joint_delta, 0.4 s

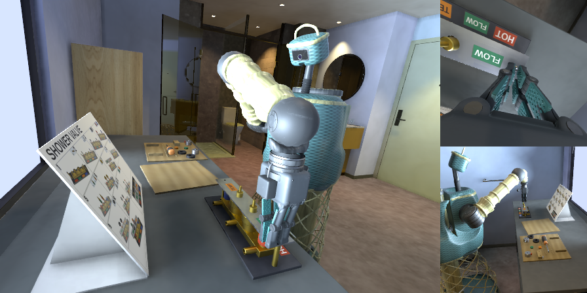R joints 119 -9 53 63 -42 -72 77, 818 251 89, -1 1 -100, 40 91 0, 8. Torso joints 497. Base. Camera 1201 390 364, -76 -60 -25, -63 77 9

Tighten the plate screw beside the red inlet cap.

R551475413531603544956499 T499 B500500500
